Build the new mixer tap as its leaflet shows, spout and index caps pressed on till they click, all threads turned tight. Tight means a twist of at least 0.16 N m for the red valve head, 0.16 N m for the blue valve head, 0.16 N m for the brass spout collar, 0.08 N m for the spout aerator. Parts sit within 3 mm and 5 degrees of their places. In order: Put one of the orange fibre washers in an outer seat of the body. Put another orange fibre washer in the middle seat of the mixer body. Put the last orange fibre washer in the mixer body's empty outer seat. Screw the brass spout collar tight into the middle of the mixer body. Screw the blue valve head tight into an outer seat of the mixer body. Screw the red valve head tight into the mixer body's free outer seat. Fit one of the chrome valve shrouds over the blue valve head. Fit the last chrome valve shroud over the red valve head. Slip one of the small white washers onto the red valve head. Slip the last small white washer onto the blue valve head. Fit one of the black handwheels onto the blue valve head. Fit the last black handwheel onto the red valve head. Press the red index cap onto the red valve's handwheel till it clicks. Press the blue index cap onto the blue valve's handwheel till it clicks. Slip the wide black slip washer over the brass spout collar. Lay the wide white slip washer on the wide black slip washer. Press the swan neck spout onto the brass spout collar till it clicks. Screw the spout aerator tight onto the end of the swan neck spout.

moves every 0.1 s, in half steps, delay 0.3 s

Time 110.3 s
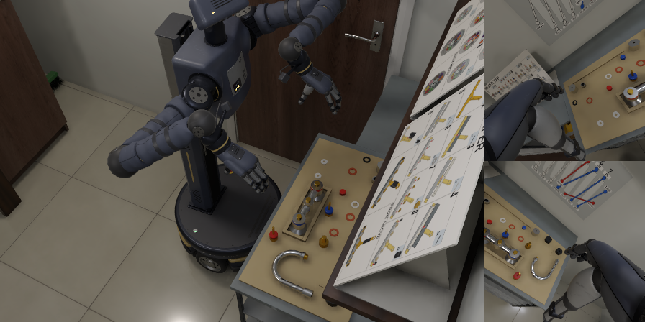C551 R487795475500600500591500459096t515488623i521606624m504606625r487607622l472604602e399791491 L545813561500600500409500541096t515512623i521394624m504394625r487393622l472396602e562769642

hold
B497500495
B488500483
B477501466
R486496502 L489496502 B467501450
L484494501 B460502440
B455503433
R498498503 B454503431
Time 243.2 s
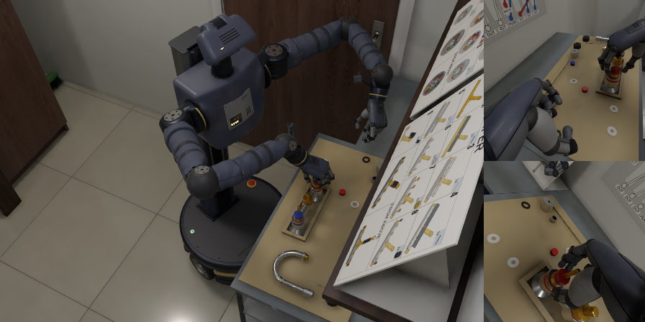C551 R543862522500600500600500508036t515521625i523572626m506572625r490540566l479539559e454798472 L583852561452587486473500596025t516481606i516425608m506457574r490460566l479461559e582819668

R500500500500420500500e516600490
R500502497500416500500t500504500i500497500m500497500e534610501
R500502497499406499500t500506500i500494500m500495500
R500500500499398499500t500506500
R500498503500392500500t500506500i500494500m500495500
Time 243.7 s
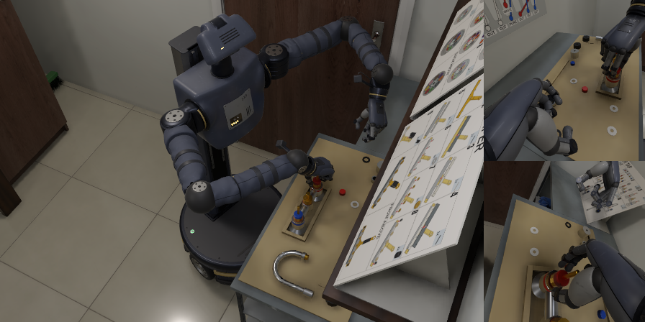C551 R543862522500600500571500571036t515521625i523572626m506572625r490540566l479539559e457818470 L583852561452587486473500596025t516481606i516425608m506457574r490460566l479461559e582819668

R500500503500394500500t500506500i500494500m500495500
R499500501500428500500t500501500i500494500m500495500
R500500500499470499500t499504498i500498499m500499499
Rt499512496i499496498m500498498r500500499l500500499
R500502500497502500500t500519494i499493497m500495497r500500497l501500497
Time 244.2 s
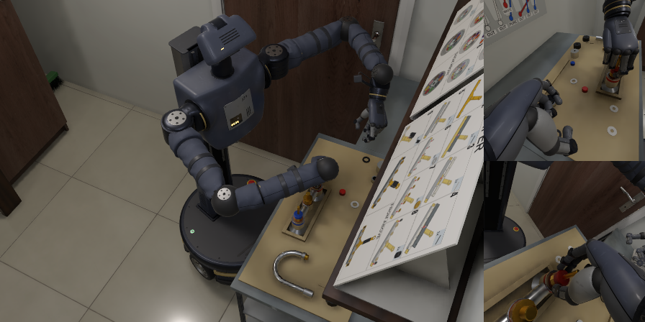C551 R543862522500600501486499599024t516526626i524564626m506565626r490540566l479539559e476825480 L583852561452587486473500596025t516481606i516425608m506457574r490460566l479461559e582819668

R501500501499538501500t500520494i499491497m500493497
R501500501499580501500r500500497e435496462
R500500500500602500500m500493498r500500497l501500497
R500500500499608499500
R503500500501602499500r500500497e431464469
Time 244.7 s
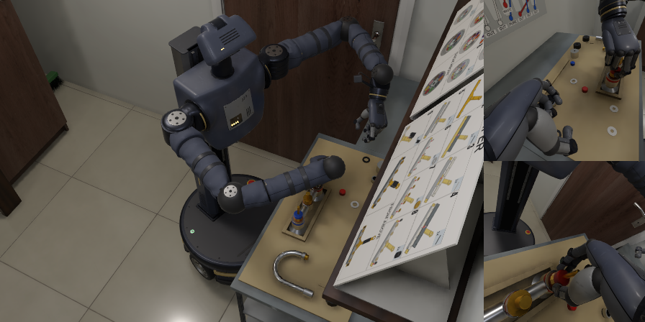C551 R543862522499600500499500600021t516528624i524563625m506565625r490540563l479539557e470824476 L583852561452587486473500596025t516481606i516425608m506457574r490460566l479461559e582819668

R503500500501592499500t502518495r500500497l500500498
R501500499501586499500e465446491
R501500499500582500500
R501500499501582501500t503518495r499501498l500501499e496486499
R501500499501584501500
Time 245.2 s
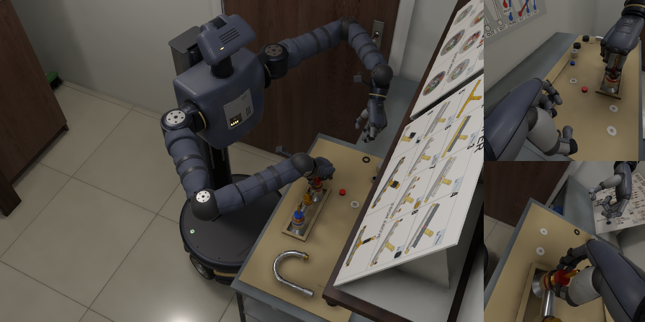C551 R543862522500600500579500561021t515528624i524563625m506565625r491540559l479539553e454815469 L583852561452587486473500596025t516481606i516425608m506457574r490460566l479461559e582819668

R501500496500588500500
R500500497500592500500m500492497r500501499l500501499
R500500497500600500500
R500500497500606500500
R500500497499608501500i498490497r500502499l500501499e591484551
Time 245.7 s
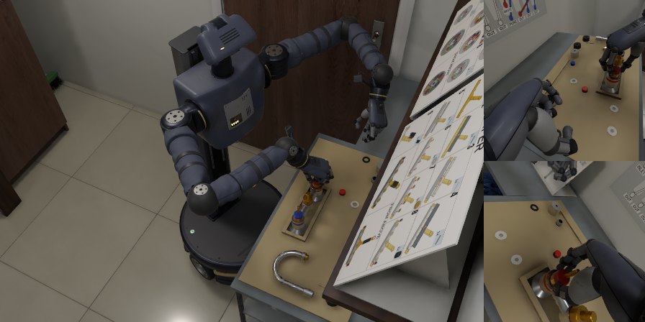C551 R543862522500600500599500487021t516529624i525564625m506566625r490540557l479540552e459810471 L583852561452587486473500596025t516481606i516425608m506457574r490460566l479461559e582819668

R500500497500608503500e587476558
R498500496500608503500e578444569
R497500497499608501500e567420578
R496500496499610501500e559438576
R497500497500610500500e550506549
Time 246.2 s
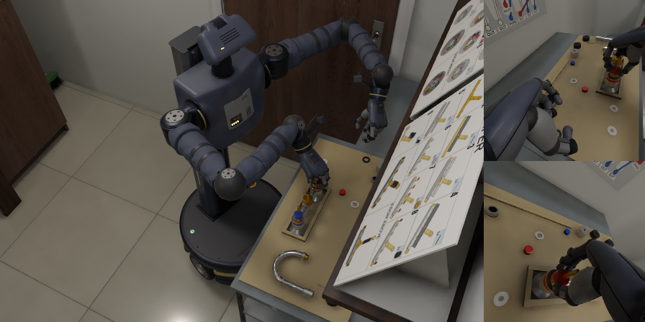C551 R543862522500600501544501410021t517528624i525564625m507565625r490542556l478542551e481803485 L583852561452587486473500596025t516481606i516425608m506457574r490460566l479461559e582819668

R497500497500608500500
R496500496500594500500t501512497i498494498m499495498e529518528
R496500499500552500500t500503500i500499500m500499500
R496500499500516500500t500499500i500502500m500502500
Rt500498500i501503500m501503500
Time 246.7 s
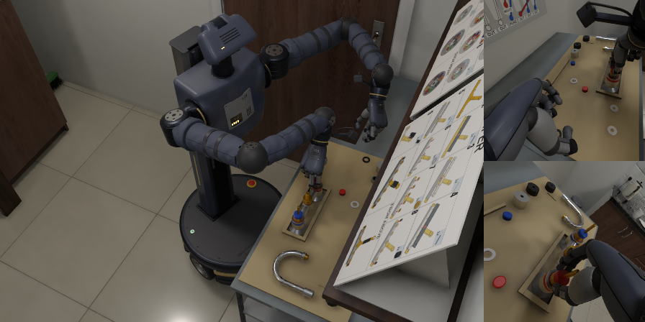C551 R543862522500600500448500415021t517528625i524563625m507565625r490543556l478542551e494801499 L583852561452587486473500596025t516481606i516425608m506457574r490460566l479461559e582819668

Rt500498500i500504500m500504500
Rt500497499i500507500m500506500r500500501l500500501
Rt499496499i499506500r500500503l500499504
Rt498497499m500503500r500499504l501497504
Rt498499500r500498507l500499504
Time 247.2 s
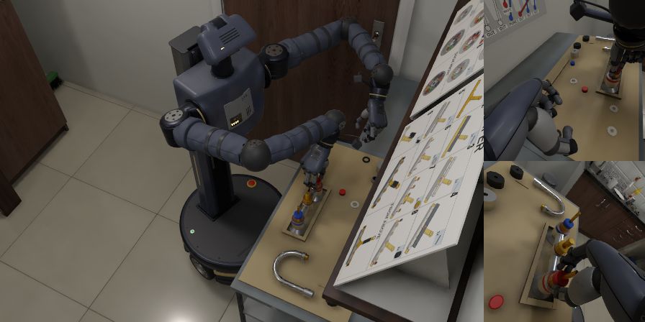C551 R543862521500600500436500424029t517523625i525567625m507568625r490543556l478542551e494800500 L583852561452587486473500596025t516481606i516425608m506457574r490460566l479461559e582819668

Ri500501500r500499504
R500500500500492500500r499501504l500500502
R500500500500454500500r500500502
R500500500501416499500r500500502l500500502
R500498500501398499500l500500502e459444477
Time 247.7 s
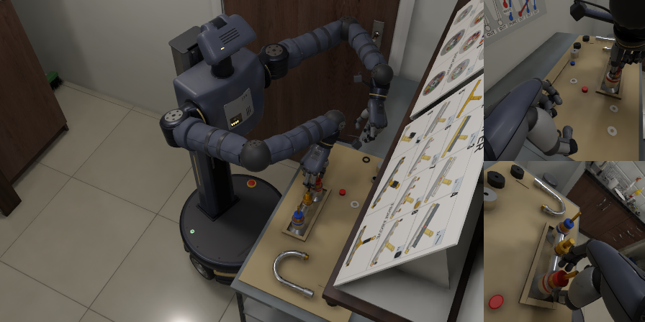C551 R543862521500600500436500423036t515521624i524572625m507572625r490541563l478540556e494800499 L583852561452587486473500596025t516481606i516425608m506457574r490460566l479461559e582819668

R500498500500394500500r500499501e450438475
R497498500500394500500r500499501l501500501
R499500501500394500500l501500501
R501500499500394500500r500500501
R500500500500392500500
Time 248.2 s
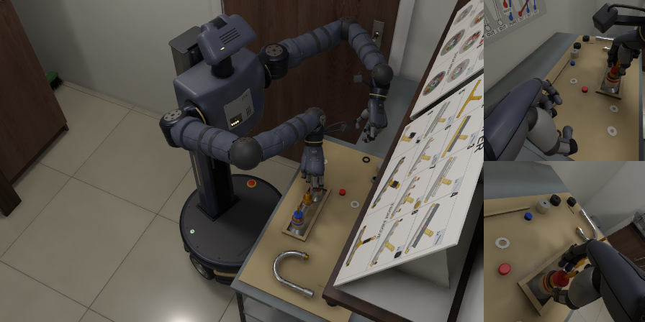C551 R543862522500600501523501403036t515521624i524572625m507572625r490540565l478540558e482790491 L583852561452587486473500596025t516481606i516425608m506457574r490460566l479461559e582819668

R499500501501392499500l500499501
R500500500501396499500e417524448
R501500499501406499500
R501500499501416499500
R501500499501422499500
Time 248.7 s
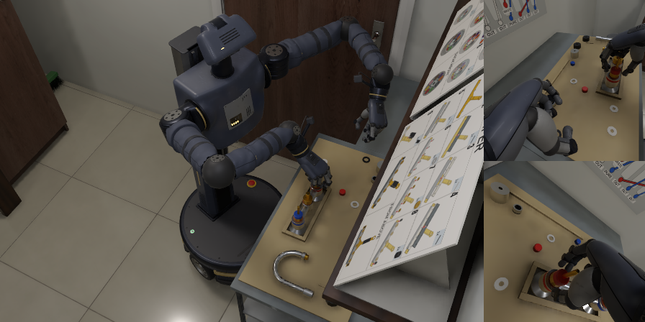C551 R543862522500600500595500468036t515521624i524572625m507572625r490540566l479539560e462794476 L583851561452587486473500596025t516481606i516425608m506457574r490460566l479461559e582819668

R501500499501426499500
R501500499500428500500
R500500500500426500500e506564490
R500500500500420500500e516600490
R499502499500414500500t500503500i500498500m500498500e534614501
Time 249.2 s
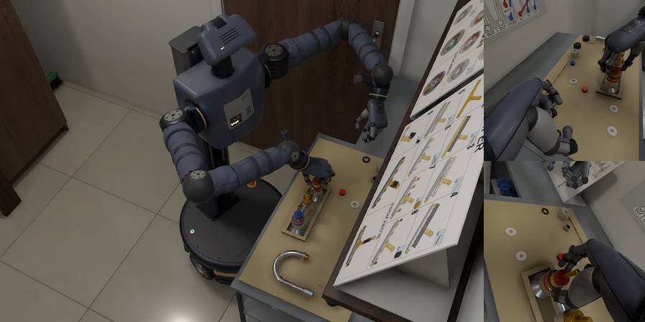C551 R543862522500600500594500533036t515521624i524572625m507572625r490540566l478539560e453801471 L583852561452587486473500596025t516481606i516425608m506457574r490460566l479461559e582819668

R499502499500406500500t500506500i500495500m500496500
R500500500499396499500
R500498503499392499500t500505500i500495500m500496500
R500500503500394500500t500504500i500495500m500496500
R500500500500428500500t499500500i500495500m500496500
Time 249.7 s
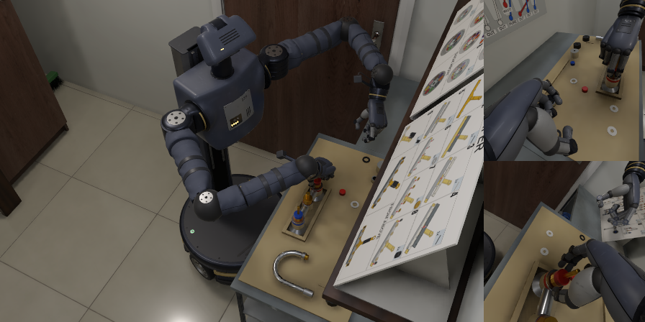C551 R543862521500600500532500595028t515525624i524568625m507569625r490540566l478539560e464823473 L583852561452587486473500596025t516481606i516425608m506457574r490460566l479461559e582820668

R501500501499470499500t499500499i500495500m500496500
Rt499502499i500499500m500501500
R499500499497502500500t500510498i499498499m500499499r500500499l500500499
R500500497499538501500t501516496i499495498m500496498r500500497l501500497e473494482
R501500499499580501500t502520494i498492497m499492497
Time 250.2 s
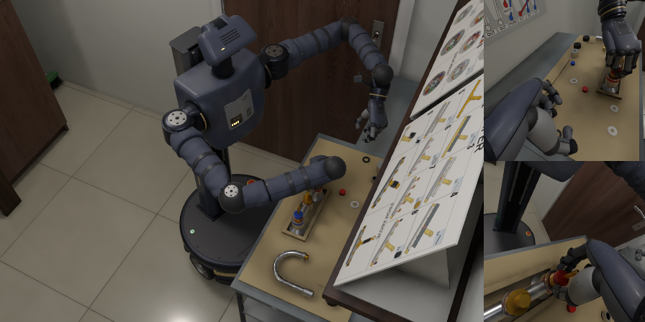C551 R543862522500600501480499598025t515524624i524563626m507565625r490540566l478539560e476825480 L583852561452587486473500596025t516481606i516425608m506457574r490460566l479461559e582820668

R500500500500602500500t502518495r500500497l501501497
R500500500501606499500i498491497r500500497l501501497e420480461
R500500500500600500500r500500497
R500500500500592500500r500500497l500500498e449448482
R500500500500588500500r500500497l500500498
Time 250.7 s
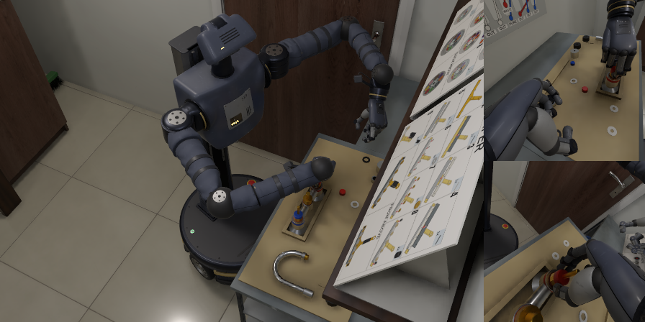C551 R543863522500600500538500593022t515528624i524564625m506565625r490540563l479539556e461822472 L583852561452587486473500596025t516481606i516425608m506457574r490460566l479461559e582819668

R500500500501584499500
R501500499501582499500r500501497l500501498e497488500
R501500499501582501500
R501500499501588501500
R500500497500592500500
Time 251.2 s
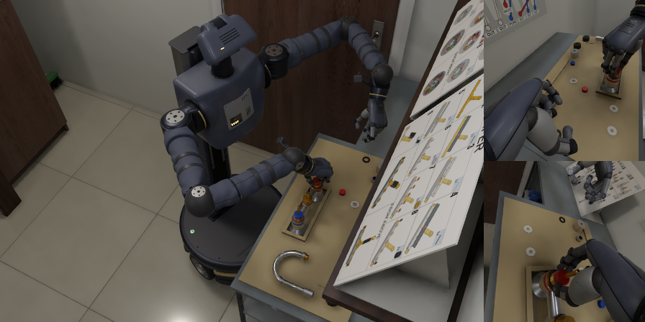C551 R543863522500600500594500535021t515528624i524564625m506565625r490540559l479540553e453812469 L583852561452587486473500596025t516481606i516425608m506457574r490460566l479461559e582819668

R500500497500600500500r499501499l500501499
R500500497500606500500
R500500497499608501500e591484551
R500500497500608503500t501516496r500502499e587474558
R497500497500610503500e578450566
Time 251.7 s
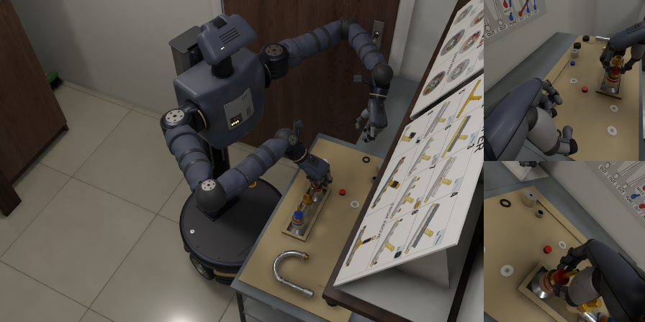C551 R543863522501600501582500443021t516528624i524564625m506565625r490542557l478542551e468809475 L583852561452587486473500596025t516481606i516425608m506457574r490460566l479461559e582819668

R497500497499608501500e569420579
R497500497499608501500e557438574
R497500497500608500500e550506549
R497500497500608500500
R497500497500594500500t500511497i499494498m500496498e530518529
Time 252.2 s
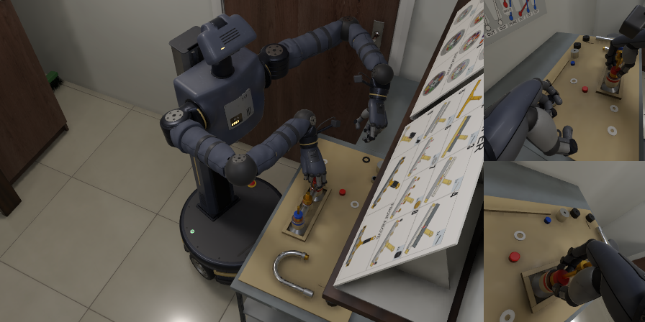C551 R543863522500600500505500400022t516527624i524564625m506564624r490543556l478542551e487796494 L583852561452587486473500596025t516481606i516425608m506457574r490460566l479461559e582819668

R496500499500554500500t500503500i500499500m500499500
Rt501499500i500502500m500501500
R499500499500500500500t501498500i500503500m500503500
R499500499t500497500i500504500m500504500
Rt500496499i500506500m500506500r500499501l500500501
